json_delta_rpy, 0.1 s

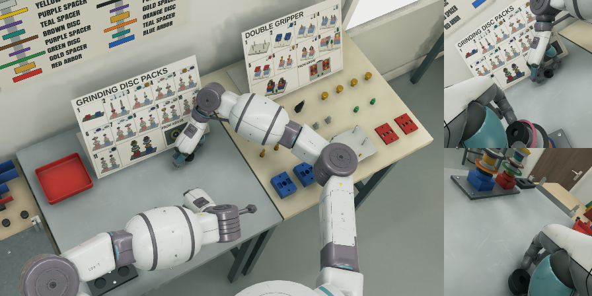R 811 -169 3, 0 1 -100, -34 94 1, 28, tips 24 24 133, 24 92 135, 8 54 92. L 557 -55 151, -1 1 -100, -99 -11 1, 16, tips 25 -32 133, 25 -84 135, 9 -54 84. Base. Camera 86 334 1676, 36 -33 -87, -50 -86 11

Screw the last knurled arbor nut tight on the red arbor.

{"left": {"position": {"x": 0.9, "y": -0.3, "z": -0.8}, "rotation": {"roll": 0.2, "pitch": -0.2, "yaw": -10.1}, "grip": 0.01}}
